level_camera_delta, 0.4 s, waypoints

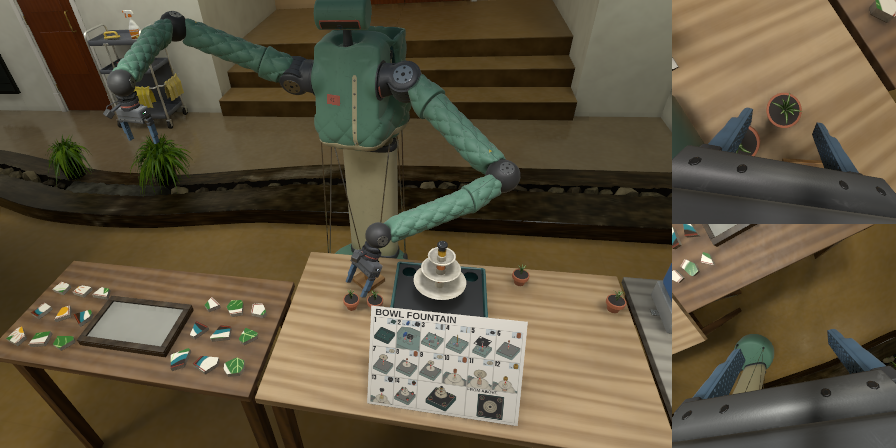R -774 721 1511, 0 100 0, -93 0 37, 110. L -32 1172 1134, -42 87 -27, -55 0 84, 80. Base. Camera 1263, -6 62 79, 100 9 0

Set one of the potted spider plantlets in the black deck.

R500500500500500500500 L479544488
